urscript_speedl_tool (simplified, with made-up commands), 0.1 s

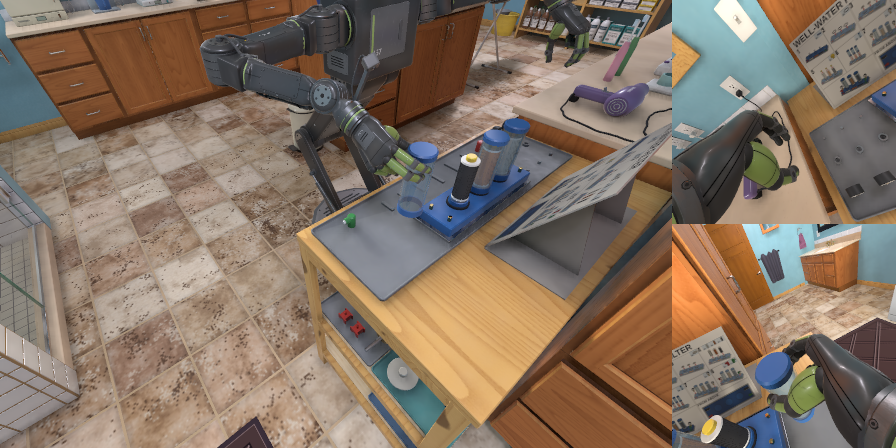R 152 358 531, 83 55 3, 3 1 -100, 49, tips 16 14 124, 24 78 125, 6 78 125, -10 43 56, -22 42 51. L 655 331 1009, 2 100 -3, -63 4 78, 41, tips 15 -19 124, 23 -74 126, 6 -75 126, -10 -40 66, -22 -39 60. Base. Camera 1379, -2 70 71, 100 3 0

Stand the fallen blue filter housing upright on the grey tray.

right: speedl(in_tool([-0.046, -0.002, 0.026, 0.00, 0.00, 0.00]), a=5)
right: rq_move(164)
right: set_thumb([0.000, 0.000, 0.000])
right: set_index([0.000, 0.000, 0.000])
right: set_middle([0.000, 0.000, 0.000])
right: set_ring([0.000, 0.000, 0.000])
right: set_little([0.000, 0.000, 0.000])
left: speedl(in_tool([0.000, 0.000, 0.000, 0.00, 0.00, 0.00]), a=5)
left: rq_move(147)
left: set_thumb([0.000, 0.000, 0.000])
left: set_index([0.000, 0.000, 0.000])
left: set_middle([0.000, 0.000, 0.000])
left: set_ring([0.000, 0.000, 0.000])
left: set_little([0.000, 0.000, 0.000])
set_base([0.000, 0.000, 0.00])
